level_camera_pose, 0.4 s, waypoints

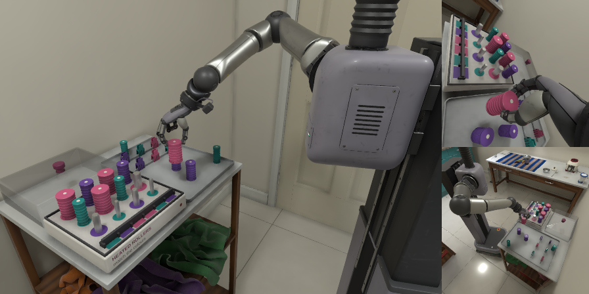R -133 360 753, 0 100 0, -99 0 -13, 34, tips 12 16 104, 20 63 105, 5 62 105, -8 35 47. Base. Camera 521, 0 45 89, 100 -1 0
R467590438500600500401500487034t500500500i500500500m500500500r500500500 B500500500

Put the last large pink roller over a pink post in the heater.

R442588420500600500402500481020t501516497i499491499m500493498
